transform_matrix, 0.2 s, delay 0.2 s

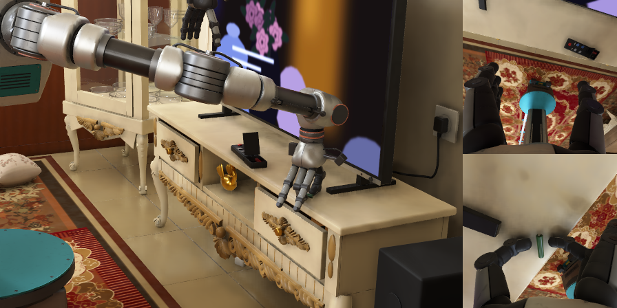R 635 -518 -1, 0 0 -100, -92 -38 0, 24, tips 0 -22 128, 23 103 129, 0 20 130, -23 103 129. L 669 25 316, 0 0 -100, 0 -100 0, 126, tips 0 76 145, 23 -74 147, 0 -74 147, -23 -74 147. Base. Camera -529 -1873 654, 54 79 -29, 83 -56 2
right matrix: 0.384 -0.923 0.002 0.635 -0.923 -0.384 -0.001 -0.518 0.001 -0.001 -1.000 -0.001; gripper: 0.024; thumb: 0.000 -0.022 0.128; index: 0.023 0.103 0.129; middle: 0.000 0.020 0.130; ring: -0.023 0.103 0.129
left matrix: 1.000 0.000 0.000 0.669 0.000 -1.000 -0.001 0.025 0.000 0.001 -1.000 0.316; gripper: 0.126; thumb: 0.000 0.076 0.145; index: 0.023 -0.074 0.147; middle: 0.000 -0.074 0.147; ring: -0.023 -0.074 0.147
base: 0.000 0.000 0.000

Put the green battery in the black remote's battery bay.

right matrix: 0.386 -0.923 -0.001 0.635 -0.923 -0.386 -0.001 -0.518 0.001 0.001 -1.000 0.000; gripper: 0.019; thumb: 0.000 -0.018 0.129; index: 0.023 0.102 0.129; middle: 0.000 0.016 0.130; ring: -0.023 0.102 0.129
left matrix: 1.000 0.000 -0.001 0.670 0.000 -1.000 0.000 0.025 -0.001 0.000 -1.000 0.315
